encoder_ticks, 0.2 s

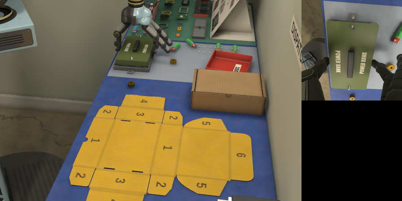R joints -6 36 -7 127 14 18 20, 567 -1 867, 0 0 -100, 84 -54 0, 120, tips 0 -76 175, 30 124 157, 0 67 178, -30 125 157. Torso joints 552. Base. Camera 14 -1348 1610, 34 75 -57, 91 -41 0
1981,2459,1970,3491,2202,2248,2278,120,0,-76,175,30,124,157,0,67,178,-30,125,157,552,0,0,2048

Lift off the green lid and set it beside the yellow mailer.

1981,2458,1970,3490,2202,2249,2278,107,0,-70,178,30,120,161,0,54,180,-30,119,162,552,0,0,2048
